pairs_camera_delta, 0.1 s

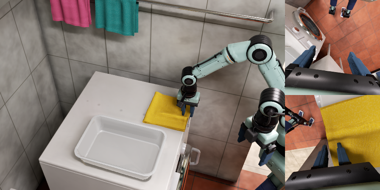R 212 83 1531, 7 73 68, -94 -18 28, 28. L 360 179 1070, -1 71 71, 46 63 -63, 94. Camera 1159, 1 -71 -71

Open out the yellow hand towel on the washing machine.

R: position x=-8 y=+0 z=+3 rotation rx=+0.0 ry=-0.2 rz=+0.0 grip=-11 | L: position x=+0 y=+0 z=+0
